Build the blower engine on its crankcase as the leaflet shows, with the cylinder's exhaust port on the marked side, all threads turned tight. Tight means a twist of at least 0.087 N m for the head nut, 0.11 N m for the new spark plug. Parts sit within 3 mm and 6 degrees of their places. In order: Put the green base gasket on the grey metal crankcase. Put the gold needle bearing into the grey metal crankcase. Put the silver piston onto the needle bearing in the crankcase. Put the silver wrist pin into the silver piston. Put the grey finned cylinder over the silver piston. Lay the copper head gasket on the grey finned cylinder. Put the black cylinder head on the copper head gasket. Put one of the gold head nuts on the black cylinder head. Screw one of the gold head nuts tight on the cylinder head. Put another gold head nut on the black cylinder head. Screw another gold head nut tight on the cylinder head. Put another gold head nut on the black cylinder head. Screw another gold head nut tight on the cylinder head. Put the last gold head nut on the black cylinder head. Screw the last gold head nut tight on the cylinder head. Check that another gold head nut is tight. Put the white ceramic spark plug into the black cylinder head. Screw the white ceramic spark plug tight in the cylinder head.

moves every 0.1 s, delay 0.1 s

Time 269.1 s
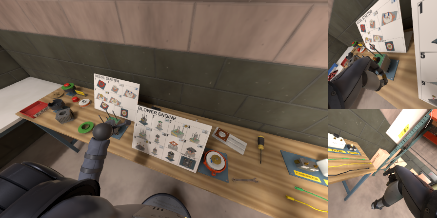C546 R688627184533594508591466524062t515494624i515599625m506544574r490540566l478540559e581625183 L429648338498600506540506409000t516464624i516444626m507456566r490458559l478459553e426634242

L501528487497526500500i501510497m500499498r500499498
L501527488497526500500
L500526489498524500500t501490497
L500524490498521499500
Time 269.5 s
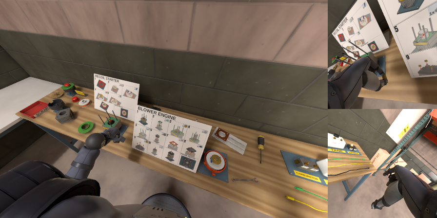C546 R688627184533594509591466524062t515494624i515599625m506544574r490540566l478540559e580625183 L430660332499600502502502400000t515464624i516445626m507455564r490457557l478458552e411626231

L501521493498515499500
L501518496499509500500
L500517498t501493498i501506498
L500516499t501496499i500504499m500501501r500500501
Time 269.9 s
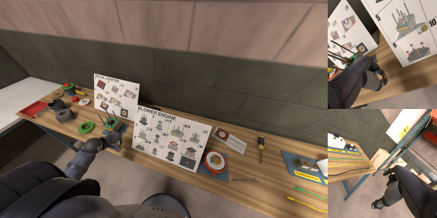C546 R688627184533594508591466524062t515494624i515599625m506544574r490540566l478540559e580625183 L430669329500600500482500402000t515464624i516445626m507455563r490457557l478458552e402620229

L500513500m500501502r500501502l501501502
L500509500m500501503
L500505500r500501502
hold
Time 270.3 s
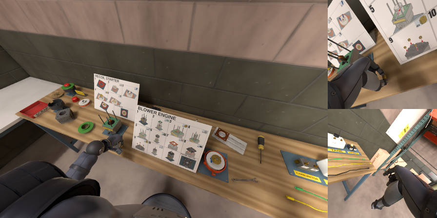C546 R688627184533594508591466524062t515494624i515599625m506544574r490540566l478540559e580625183 L430674329500600500482500402000t515464624i516444626m507456566r490458559l479459553e403621228

hold
L500500500
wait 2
L500501500
hold
L500502500500501500500
hold
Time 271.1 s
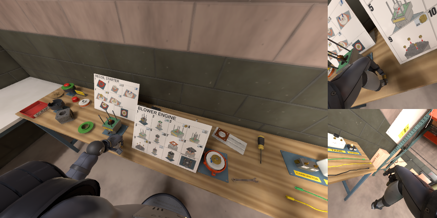C546 R688627184533594508591466524062t515494624i515599625m506544574r490540566l478540559e580625183 L430674329500600500482500402000t515464624i516444626m507456567r490459559l479459554e403621228

L500501500499500500500
Lt501494498i501505498m500500501l500500501
Lt501495498i501504498
Lt501494498i501505498
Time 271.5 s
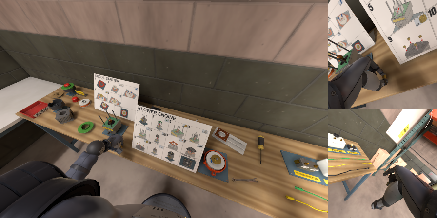C546 R688627184533594509591466524062t515494624i515599625m506544574r490540566l478540559e580625183 L430675329500600500481500402000t515465624i516444626m507456567r490459559l479459554e403621229

Lt501493498i501506498m500500499l500500499
Li501507498m500500498r499499499
Lt501494498i501506498r500499499
Lt500498499i500502499m500500501r500500499
Lt500501500i500499500r500501501l500500501
Lt500502500i500498500r500501501
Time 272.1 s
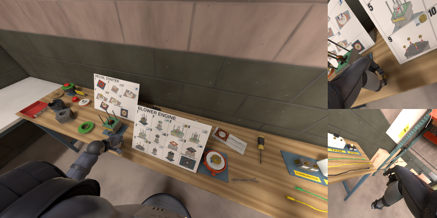C546 R688627184533594508591466524062t515494624i515599625m506544574r490540566l478540559e580625183 L430675329500600500481500402000t515465624i516444625m507456567r490458559l478459553e403621229

Lt500503500i500496500
Lt500504500i499495500
Lt500509500i499488500m500500502r500500502l501501502
Lt500506500i499487500r500501504l501501504
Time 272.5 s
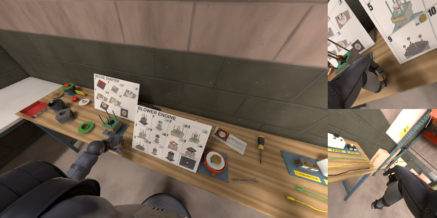C546 R688627184533594509591466524062t515494624i515599625m506544574r490540566l478540559e580625183 L430675329500600500481500402005t515468624i516441625m507456568r490459560l478460554e403621229

Li499487500r500501505
Li499492500m499500502r500501503l500501502
Lm499501505r500500502l500500502
Lr500500502
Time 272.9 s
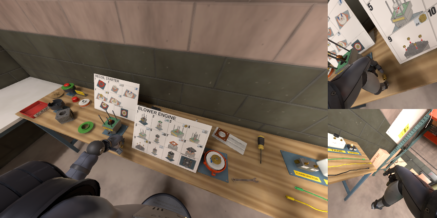C546 R688627184533594509591466524062t515494624i515599625m506544574r490540566l478540559e580625183 L430675329500600500481500402016t515473624i515428625m506456570r490460564l479461558e403621229

L500499500i499500500m500500502
L500492500i500502501m500500501
L499486500i500505501
L500487500501497499500i501506500m500500501
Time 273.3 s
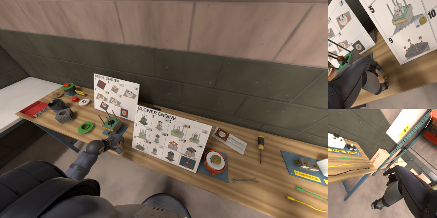C546 R688627184533594508591466524062t515494624i515599625m506544574r490540566l478540559e580625183 L430672329500600500481500402016t515474624i514427626m506457574r490460566l478461559e403621229

L500491500501493498500
L500495499501487498500
L500497499502482497500
L500498499503478497500
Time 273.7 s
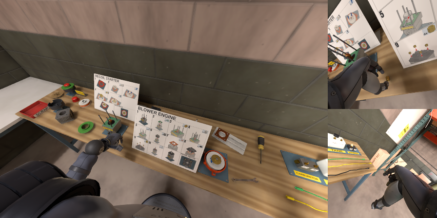C546 R688627184533594508591466524062t515494624i515599625m506544574r490540566l478540559e581625183 L430669329503600502496502400014t515474624i515432625m506457574r490460566l478461559e407623227

L501498498503476497500e537513489
L501499498503476496500e526508492
L500499499503476496500e519505495
L500499498503476496500e517504497
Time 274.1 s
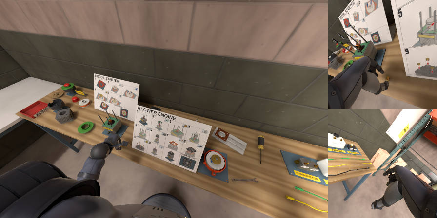C546 R688627184533594508591466524062t515494624i515599625m506544574r490540566l478540559e580625183 L430668328507599508532506405014t515474624i515432625m506457574r490460566l478461559e421628222

L501498498503476496500e516504499
L501498498503476496500e514505501
L501498499503476496500e512505504
L500498499502478497500e507504506
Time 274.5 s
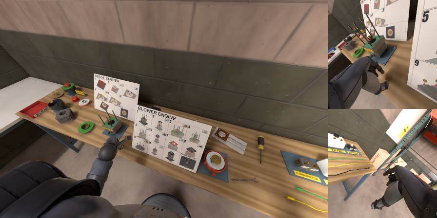C546 R688627184533594509591466524062t515494624i515599625m506544574r490540566l478540559e580625183 L431667328509598516564507424014t515474624i515432625m506457574r490460566l478461559e428630221

L500499499502481497500e501502507
L500500499502486498500e500502506
L500500499501490498500e501502505
hold
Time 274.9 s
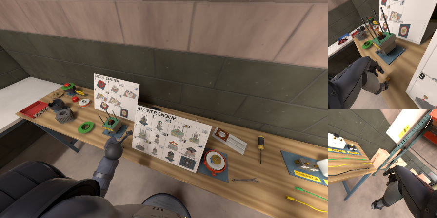C546 R688627184533594508591466524062t515494624i515599625m506544574r490540566l478540559e580625183 L431667327508597521582506443014t515474624i515432625m506457574r490460566l478461559e430631223

L500499500500499500500
hold
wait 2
Lt500501501i500498501m500500501
Lt499509502i500489502m499499509
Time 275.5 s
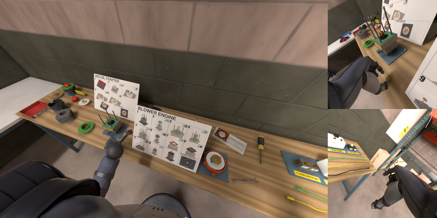C546 R688627184533594508591466524062t515494624i515599625m506544574r490540566l478540559e580625183 L431667327508597522583506445014t515474624i515432625m506457574r490460566l478461559e430632224

Lt499523502i501477502m498485535
Lt500530500i504469499m498463547
Lt501529497i507474497m500443539
Lt501519497i506484497m502456518
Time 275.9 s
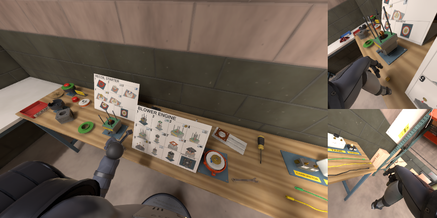C546 R688627184533594508591466524062t515494624i515599625m506544574r490540566l478540559e580625183 L431667327508597522583506445063t515498626i518404627m504435617r490460566l478461559e430632224

Li505494498m502470503
hold
hold
L500501501t500492501i500507500m500511500e496500502
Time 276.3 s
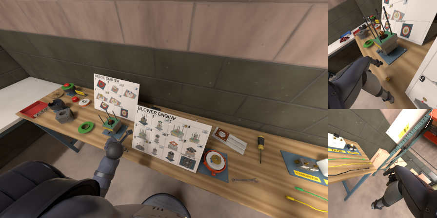C546 R688627184533594508591466524062t515494624i515599625m506544574r490540566l478540559e580625183 L431667327508597522583506445096t515512623i523398626m506395625r490460566l478461559e430632224

Lt500484501i500509500m500512500e491499504
L500501502t500485501m500512500e489498504
L500502502t500488500i500509499m500512500e489498504
Lt500487500i500510500m500512500e490499504
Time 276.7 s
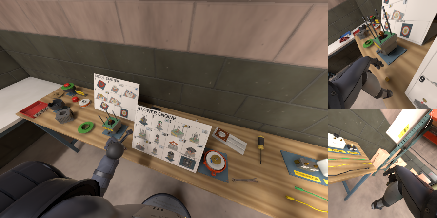C546 R688627184533594508591466524062t515494624i515599625m506544574r490540566l478540559e580625183 L431667328508597522583506445074t515497624i523407626m506407625r490460566l478461559e427631225

L500501501t500486500i500511500m500512500e490499504
L500501502t500488500i500512500m500512500e490498505
L500502502t500490500i500511500m500512500e490498505
Lt500491500i500512500m500512500e494499503
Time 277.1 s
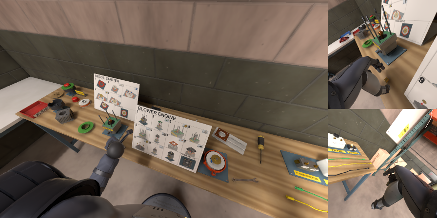C546 R688627184533594508591466524062t515494624i515599625m506544574r490540566l478540559e580625183 L431668329508597522583506445045t515482624i523422626m506423626r490460566l478461559e422630227

L500501501t500491500i500511500m500506500
L500501502t500498500i500506500m500506500
L500502502t500497500i500504500
Lm500502499
